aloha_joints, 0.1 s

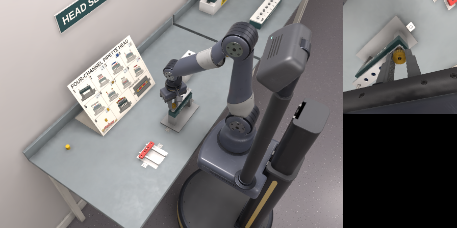R joints -5 17 113 0 49 29, 375 28 147, 0 0 -100, 40 91 0, 23. Torso joints 549. Base. Camera -111 793 1262, 33 -51 -79, -84 -55 1
[-0.092, 0.299, 1.978, -0.005, 0.863, 0.511, 0.21, 0.549, 0.000, 0.000, 0.000]

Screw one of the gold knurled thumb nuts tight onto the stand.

[-0.096, 0.297, 1.979, -0.004, 0.863, 1.004, 0.00, 0.549, 0.000, 0.000, 0.000]
